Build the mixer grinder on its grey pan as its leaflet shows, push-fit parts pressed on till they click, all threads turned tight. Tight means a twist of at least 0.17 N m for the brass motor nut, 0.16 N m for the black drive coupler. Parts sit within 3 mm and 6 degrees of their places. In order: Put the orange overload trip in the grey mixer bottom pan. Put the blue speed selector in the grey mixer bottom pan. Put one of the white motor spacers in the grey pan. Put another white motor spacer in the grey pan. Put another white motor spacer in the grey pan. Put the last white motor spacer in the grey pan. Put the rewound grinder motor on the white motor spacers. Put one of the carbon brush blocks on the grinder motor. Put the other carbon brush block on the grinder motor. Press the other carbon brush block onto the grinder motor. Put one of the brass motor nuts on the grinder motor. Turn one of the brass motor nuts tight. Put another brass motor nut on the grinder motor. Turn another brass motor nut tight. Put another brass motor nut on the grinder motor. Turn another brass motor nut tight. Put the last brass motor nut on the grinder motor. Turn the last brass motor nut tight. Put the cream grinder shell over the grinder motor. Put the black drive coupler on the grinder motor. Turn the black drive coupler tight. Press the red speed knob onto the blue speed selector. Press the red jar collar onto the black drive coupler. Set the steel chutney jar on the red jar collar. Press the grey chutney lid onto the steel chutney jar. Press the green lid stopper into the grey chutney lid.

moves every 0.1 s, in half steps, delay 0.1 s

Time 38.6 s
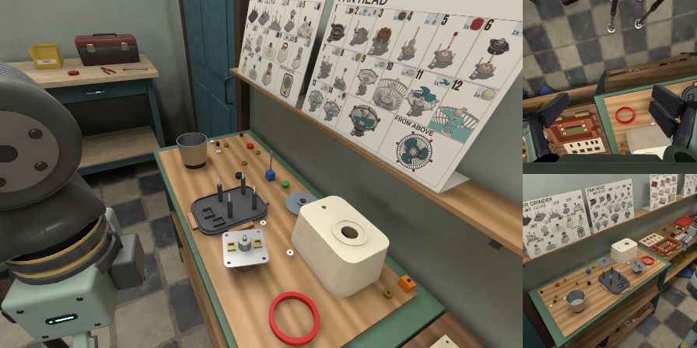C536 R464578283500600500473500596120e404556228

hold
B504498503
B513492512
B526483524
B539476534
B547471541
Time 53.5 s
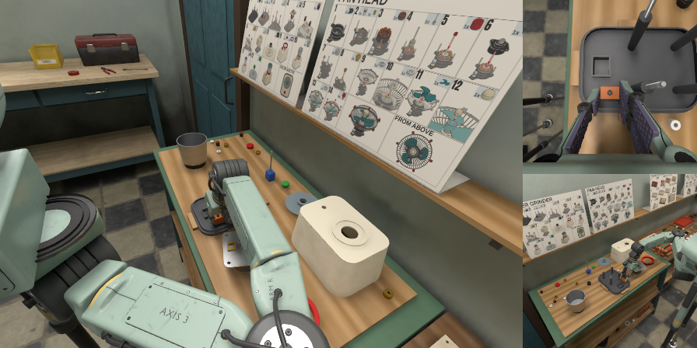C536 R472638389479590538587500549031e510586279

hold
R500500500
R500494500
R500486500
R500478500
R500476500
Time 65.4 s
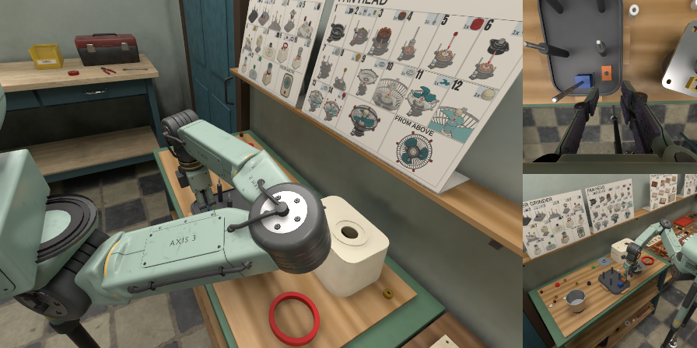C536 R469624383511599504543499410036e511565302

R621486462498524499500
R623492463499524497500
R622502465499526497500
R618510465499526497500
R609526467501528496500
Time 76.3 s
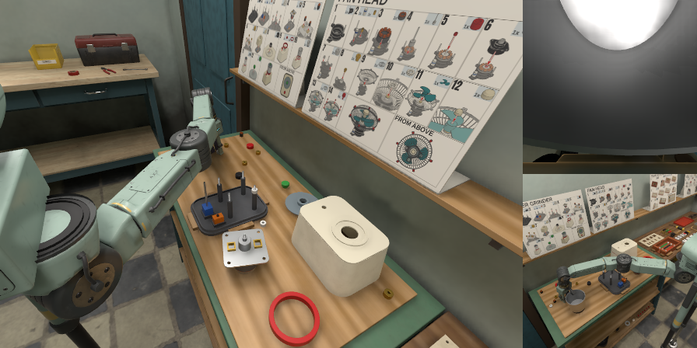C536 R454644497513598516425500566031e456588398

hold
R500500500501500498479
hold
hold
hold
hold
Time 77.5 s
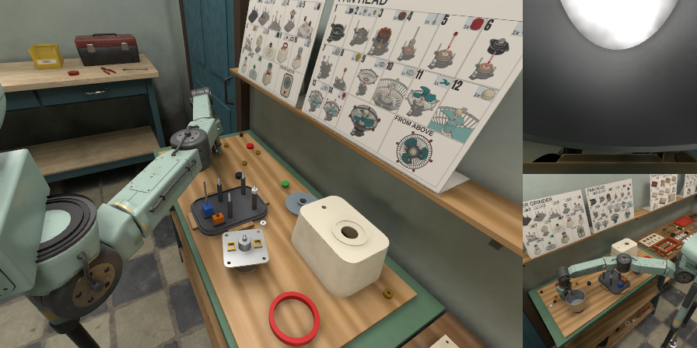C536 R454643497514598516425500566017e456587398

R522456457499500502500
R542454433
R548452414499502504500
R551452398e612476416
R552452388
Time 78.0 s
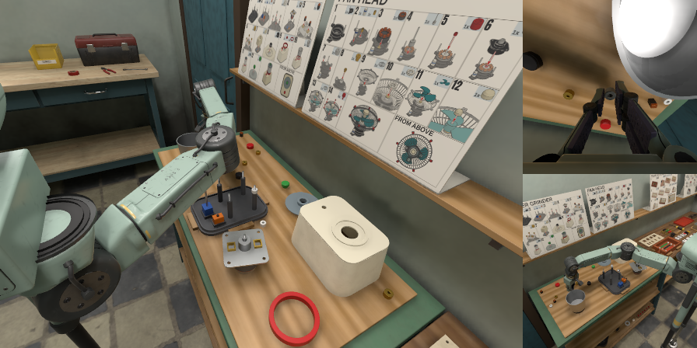C536 R463630479514598517425499566017e481579383

R551456384
R549458383
R548460381
R547460383
R546464387
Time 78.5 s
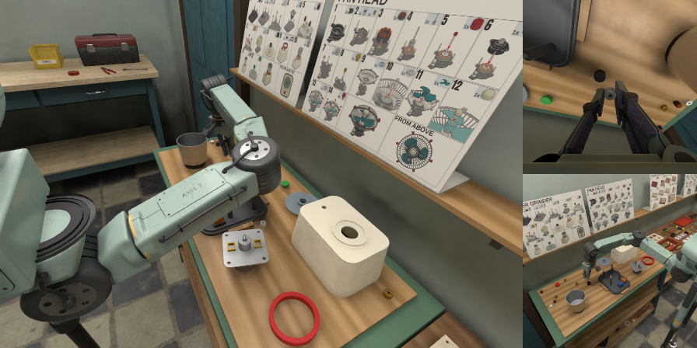C536 R475620453513598517425499566017e499574362

R543466388
R539470401498498499500
R534476412
R523488438
R511500470
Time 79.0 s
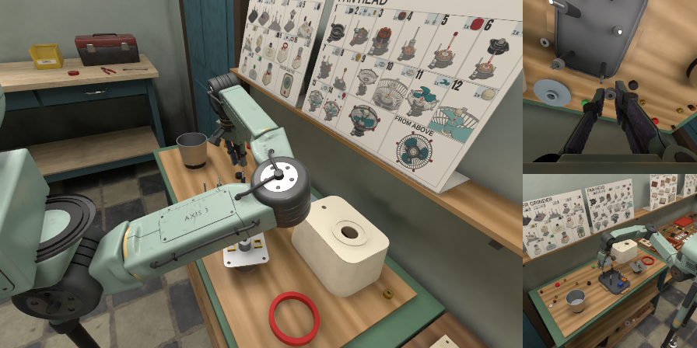C536 R485613427514598517425499566017e510570336

R504508495
R499508502
hold
hold
R501506498
R503512497
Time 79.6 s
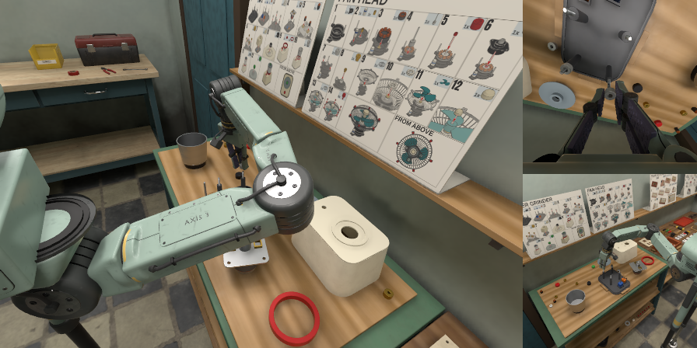C536 R486614425513598516425499566017e511570333

R503514497
R500514500
R500514500
R500518500
R500522500
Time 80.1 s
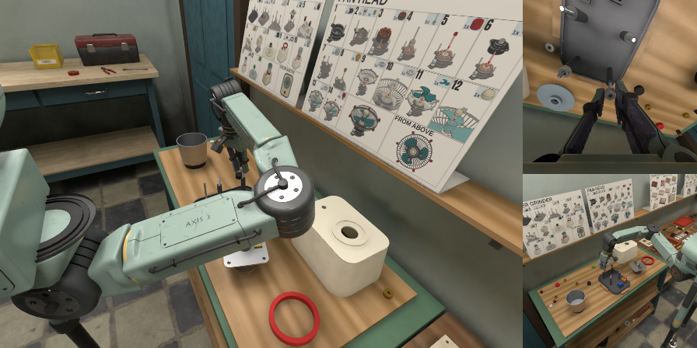C536 R487617425513598516425499566017e512572332

R500526500
R500526500
R500524500e504518501
R500514500
hold
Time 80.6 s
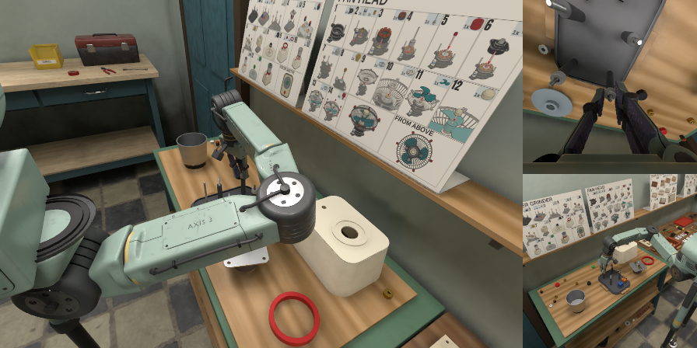C536 R487623425513598516425499566017e513575332

R500502500
hold
R500502500500500500510
R500502500500500500509
hold
hold
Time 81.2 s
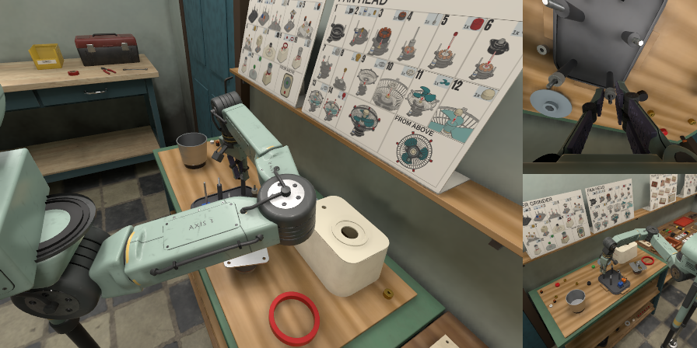C536 R487624425514598516425499566021e513576332

R500498500
R500488500
R501478503
R511476518
R517482539
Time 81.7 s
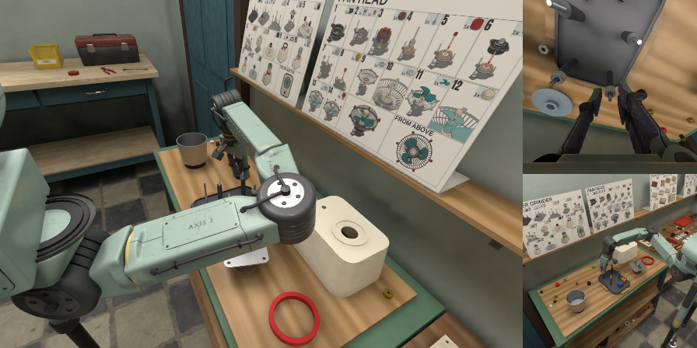C536 R487621425514598517425499566026e512574333

R514494561498498499500
R506504575
R500512582501500498500
R495516584
R493518577
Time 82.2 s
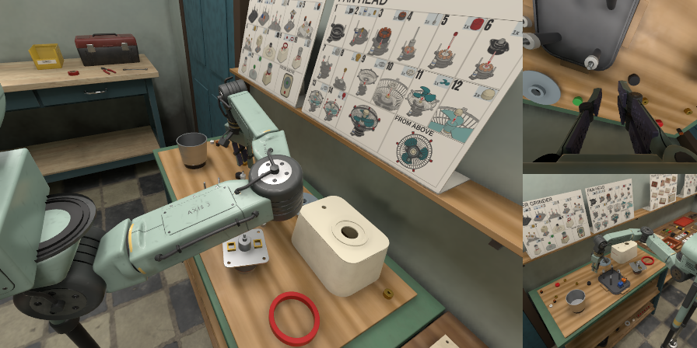C536 R489621441513598515424500565026e508574346

R492518567502500501500
R497510537
R500504515
hold
hold
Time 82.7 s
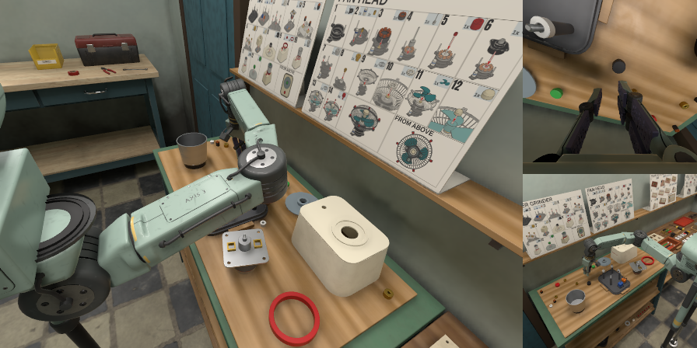C536 R488624454513598516424500565026e503576358

hold
B500504500
B500509500
B500515500
B500521499
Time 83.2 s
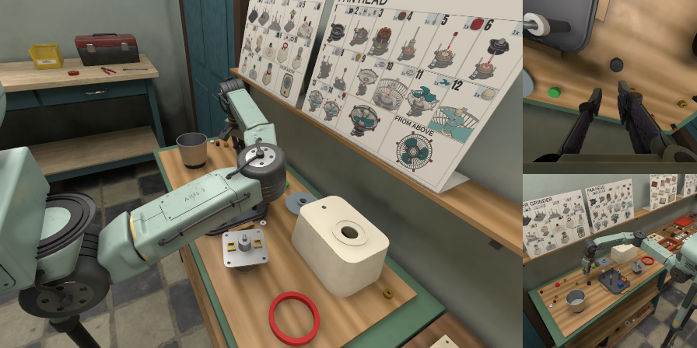C536 R487624456513598516424499565026e502576359

B500527499
B500532499
B500536500
B500538500
B500541499
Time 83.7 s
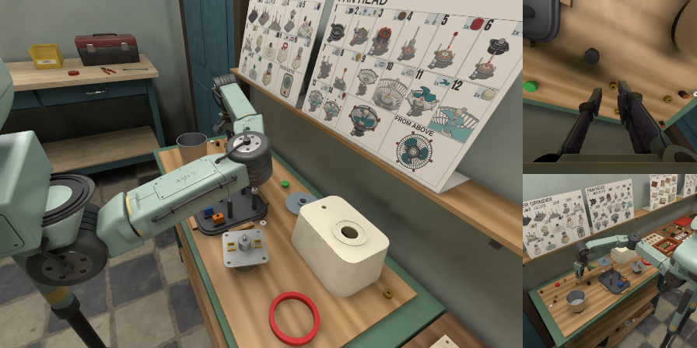C536 R479624470513598516424499566026e495576371

B501543499
B501543499
B500542500
B500539499
B500537499
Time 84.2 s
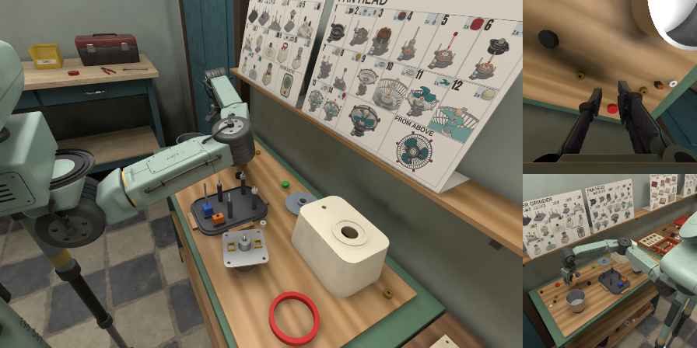C536 R469624489513598516425500566026e485576390

B500534499
B500530500
B501525500
B501519500
B500514500
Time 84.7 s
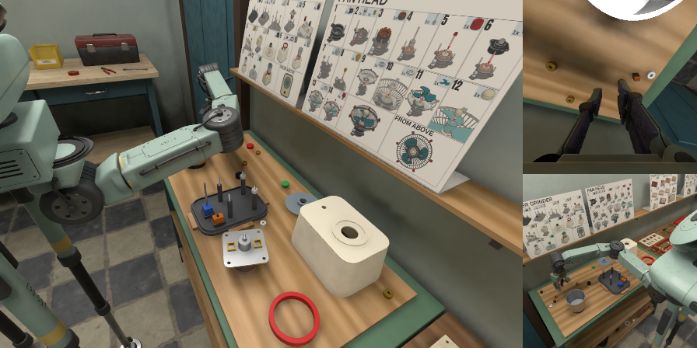C536 R462624503514598516425500566026e477576405

B500507500
hold
hold
hold
hold
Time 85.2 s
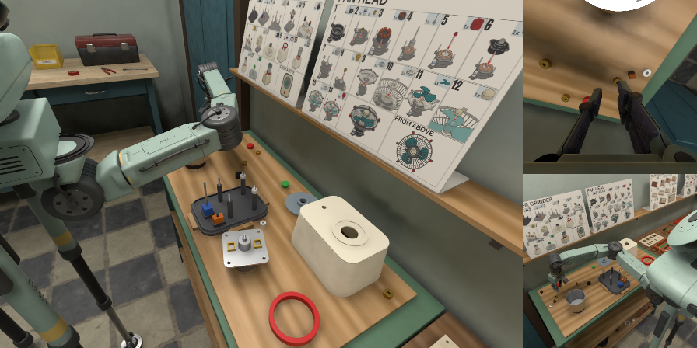C536 R461624505514598516425500566026e475576408

hold
hold
R471522527496538513505
R439544554490576524500
R420560569483594526500
R426558563483590522500
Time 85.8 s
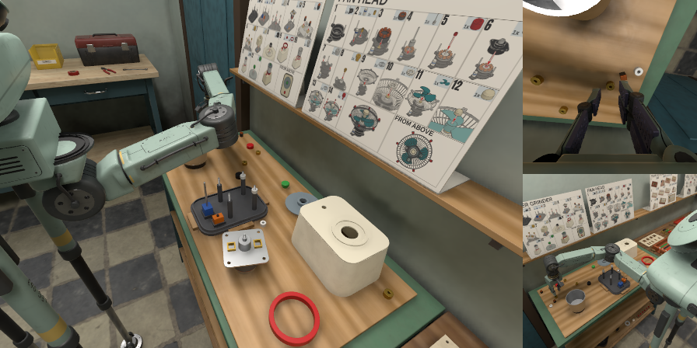C536 R455628510508599510444496583031e471578416

R455540538490556513500
R485518514497520503500
R500506500
R501502498502500501500
hold
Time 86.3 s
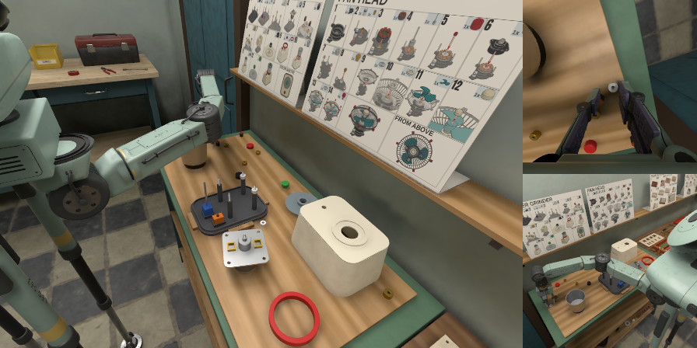C536 R445637518500600499484501599031e459583430

hold
R498516506
R498532512501500498500
R499540510
R501532503
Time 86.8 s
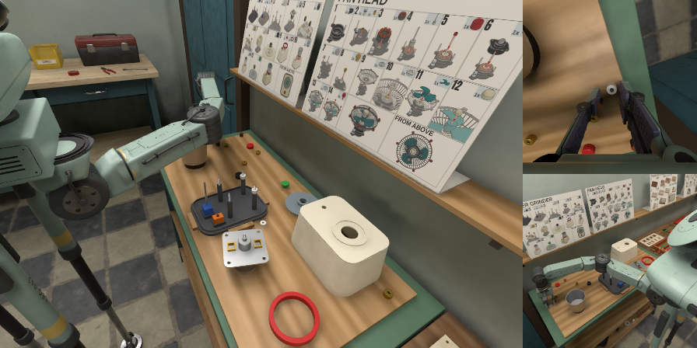C536 R444641520500600500484500599031e459586431

R500520500
R500508500
hold
hold
hold
hold
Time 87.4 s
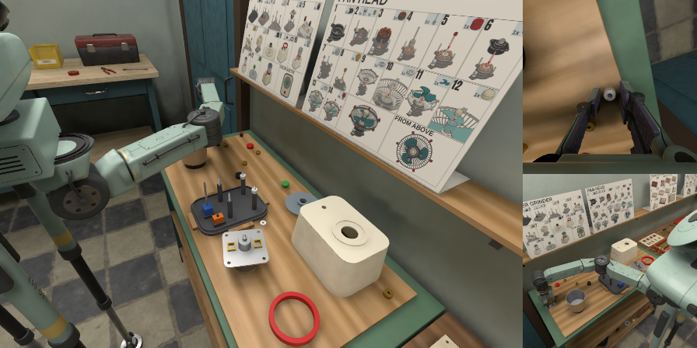C536 R444645520500600500484500599031e459587431

hold
hold
hold
R500500500500500500479
hold
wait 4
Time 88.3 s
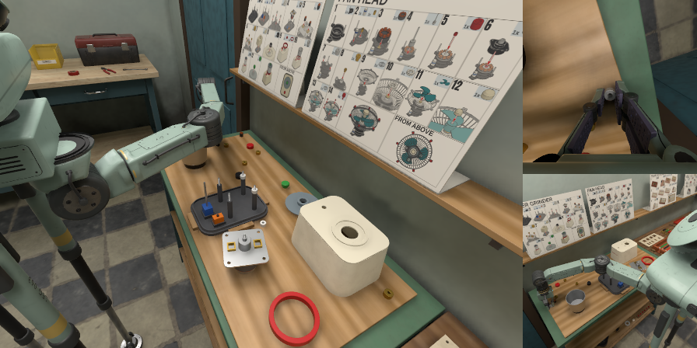C536 R444645520500600500484500599017e459587431

hold
hold
R500494500
R500480500
R502464486500506500500
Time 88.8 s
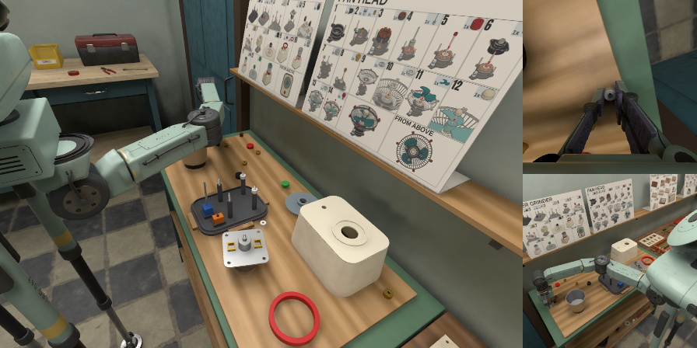C536 R444644520500600500484500599016e459587431

R505458464500516500500
R514458442499528502500
R523460426499534502500
R531464409499540502500
R535466400497544501500
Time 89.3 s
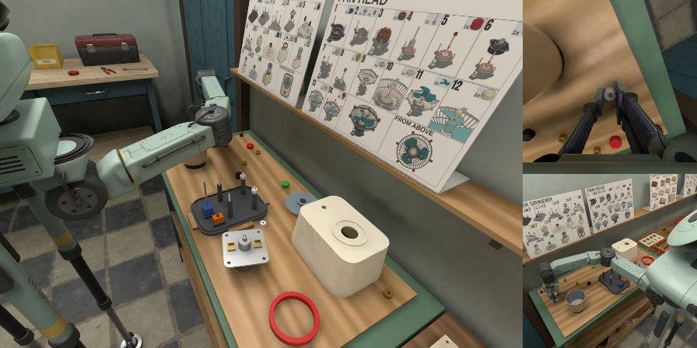C536 R448634507501600501505499600016e468581421

R538466392497546501500
R540468387497548501500e550484394
R534470385497548501500
R531472380497552501500
R527472381497552503500
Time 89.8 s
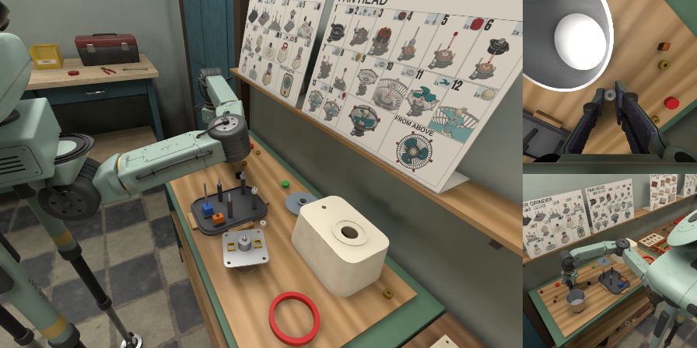C536 R458625478501600501546499589016e482576394

R526472376497552501500
R522474375497552501500
R519476380497550501500
R520474381497550501500
R519476384497548501500
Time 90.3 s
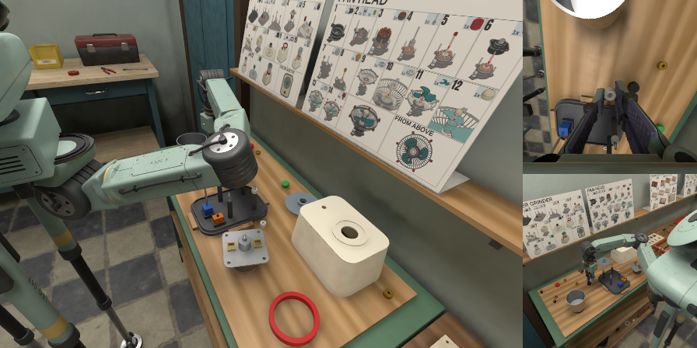C536 R464619447501600500581499559016e486570363

R519478386497548501500
R516480394497544501500
R515482406497540501500
R512488420498534499500e470502422
R509496444498524499500
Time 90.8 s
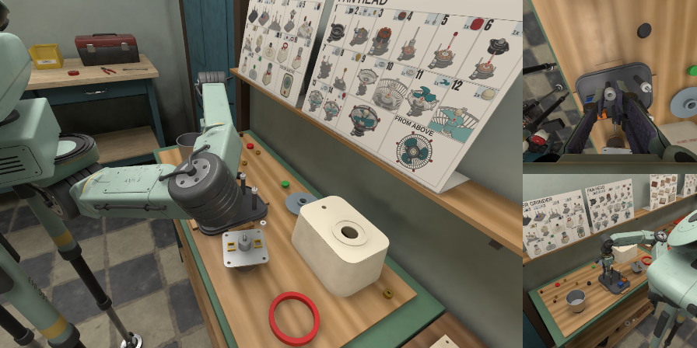C536 R469613420500600500597500524016e479567333

R504504474
R502508494499502502500
hold
R500502500
hold
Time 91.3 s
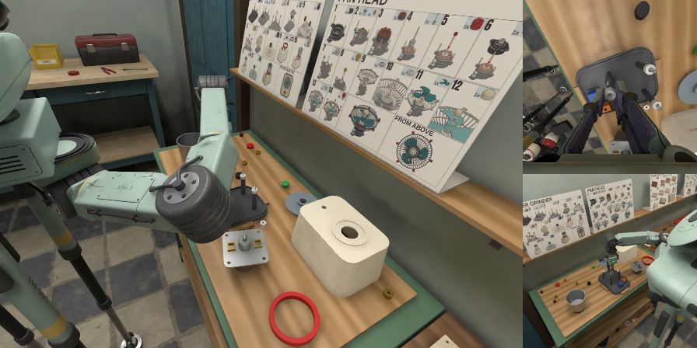C536 R470614414500600499599500517016e477569326

hold
hold
R496508505
R493514508
R494516506
R497514503
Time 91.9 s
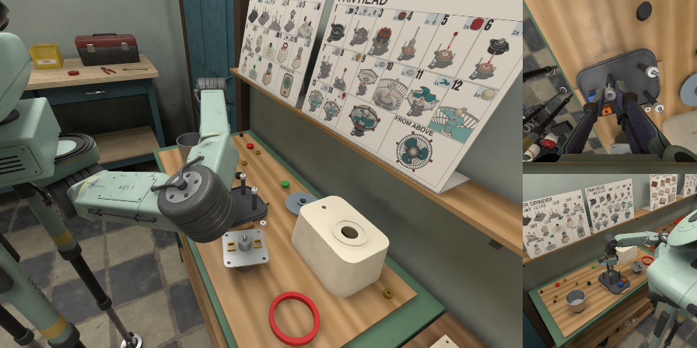C536 R469616415500600499599500517016e477569327

R500514500
R500518500
R500522500
R500524500
R500524500
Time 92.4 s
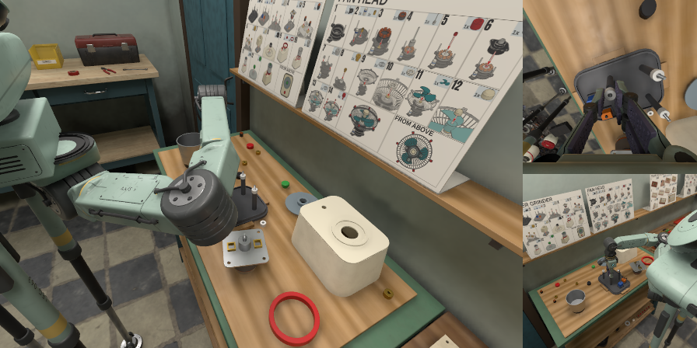C536 R469621416500600499599500517016e478571327

R500524500
R500514500
R500506500
hold
hold
R500502500500500500514
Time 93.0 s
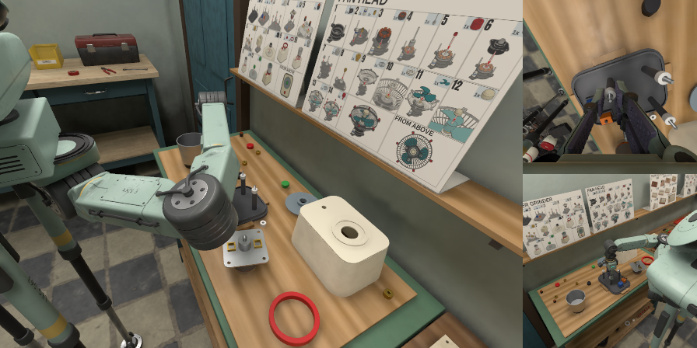C536 R469624416500600500599500517016e478573326

hold
hold
hold
hold
hold
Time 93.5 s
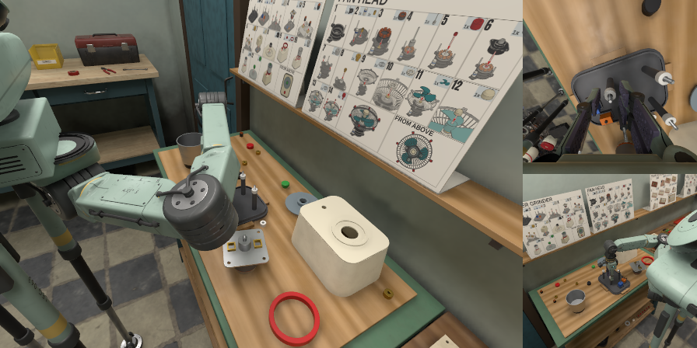C536 R469625416500600500599500516031e478573326

R500492500
R500480500
R508468488498496499500
R522462469494490498500
R540464454493484496500
R557470446491478495500e469466465
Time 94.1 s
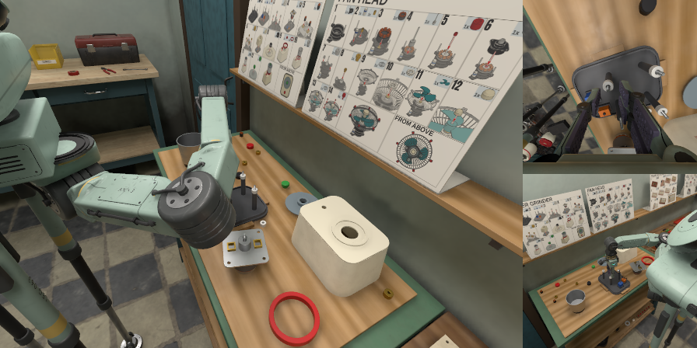C536 R471619413501600498598500520031e477571325

R567484446489476495500e468466467
R574496445487474494500
R572518449487474494500
R569538454487474494500e490502484
R564558463487472494500e490492491
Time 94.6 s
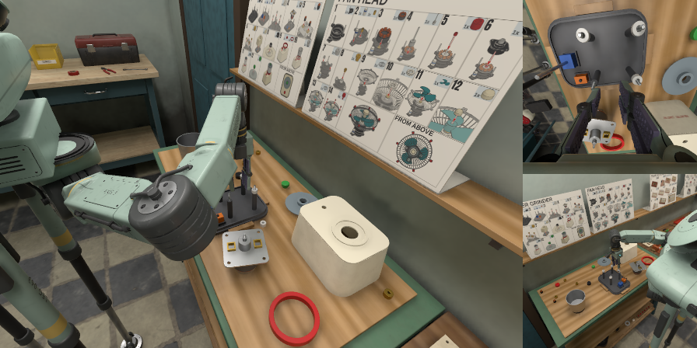C536 R488616399507599490591498540031e471567317

R557566478487474494500e502502501
R549572490489474495500
R540570500491478495500
R527556502493484496500
R511532504
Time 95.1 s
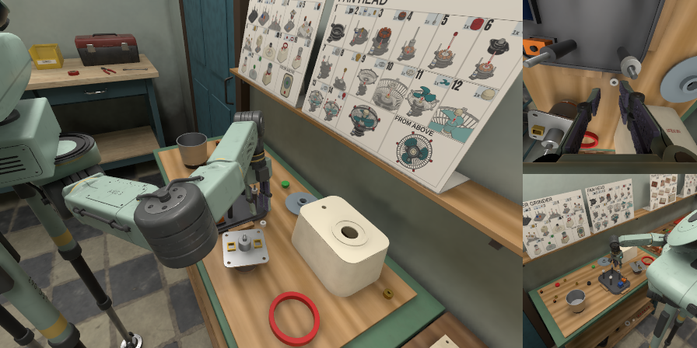C536 R502633394514597482580500560031e472570317

R501514503
hold
hold
hold
R503498499508524500500
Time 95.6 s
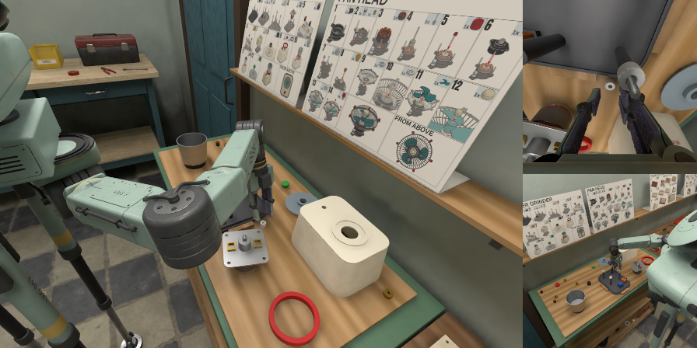C536 R503637394515597481578500563031e473572318

R503496497515550498500
R502496494520570498500
R501496496523580499500
R502496494522586503500
R504496495524592505500
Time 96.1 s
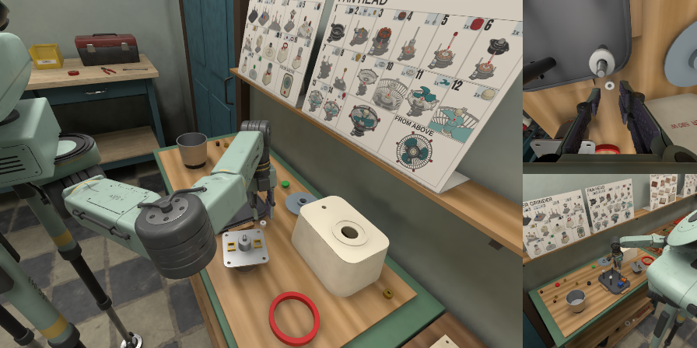C536 R504636393508599490599493514031e471574313

R504496495520596508500
R502496492519596512500
R502498492516594516500
R502498494515594519500
R504498495512596523500
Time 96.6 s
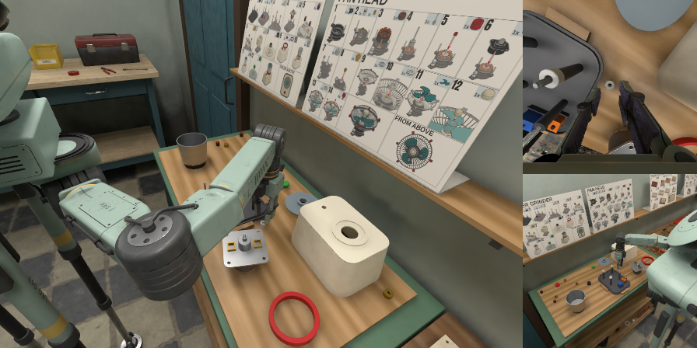C536 R505635392495600506575507434031e466576307

R504496493509596524500
R504496493506594527500
R504496493505592531500
R504498495502592534500
R504500495499590535500e492504491
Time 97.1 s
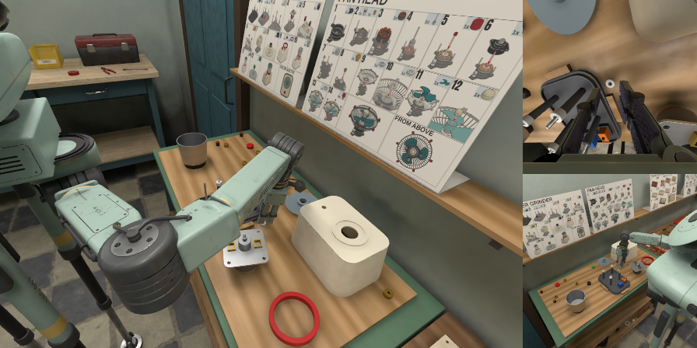C536 R506634390484597520504521402031e464576304

R506502495497584537500
R506504495496580539500
R508506496495568536500
R508508500495554530500
R506510502497532518500
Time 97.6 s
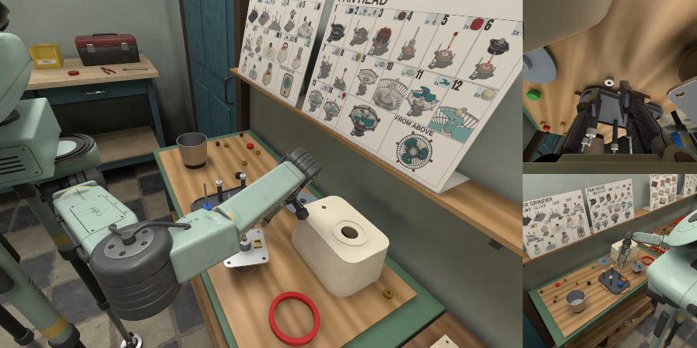C536 R507635389472590534432507427031e462576302

R502510501
hold
hold
hold
R494516505
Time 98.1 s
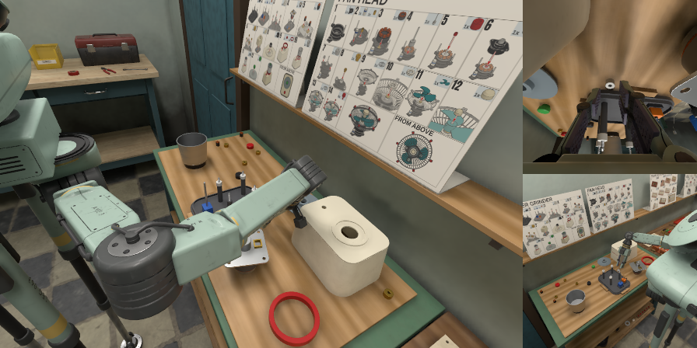C536 R508637389470588536422500437031e463576303

R491530510
R488534513
R490528513
R493516510
R497506503
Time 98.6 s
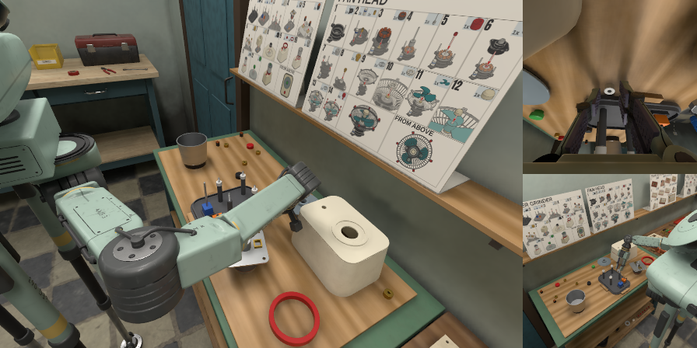C536 R505643392470588536422500437031e463579303

hold
hold
R500502500500500500479
hold
hold
hold
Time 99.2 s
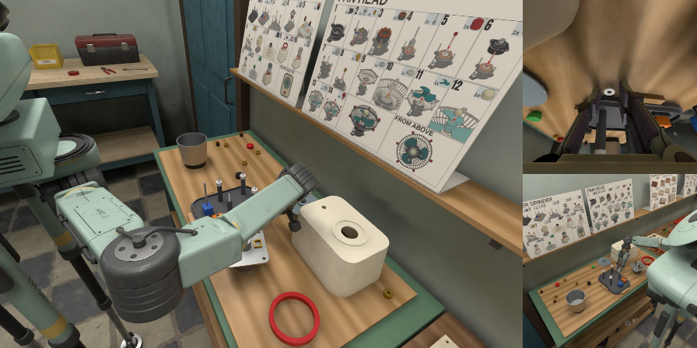C536 R505643392470589536422500437027e463578303

hold
hold
hold
hold
R503494497
R510480488
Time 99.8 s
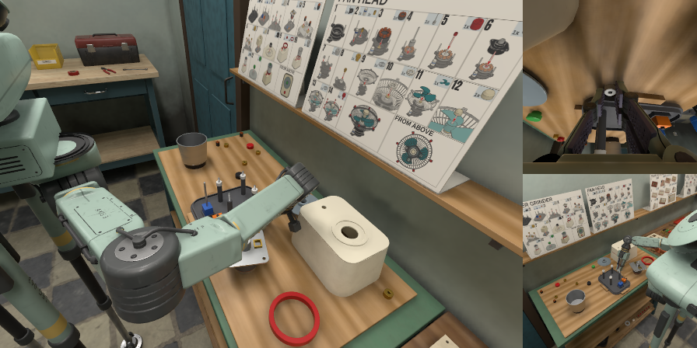C536 R505644392470588536422500437017e463578303

R502458488
R478440495
R451428508
R437418514
R429418518
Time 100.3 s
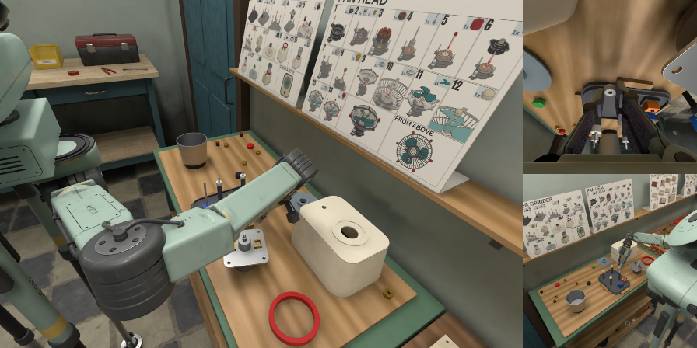C536 R501632391471589536422500437017e460572301

R422420522
R422432522
R426446521e483496488
R449470516501498503500e499524489
R477494507e504522493
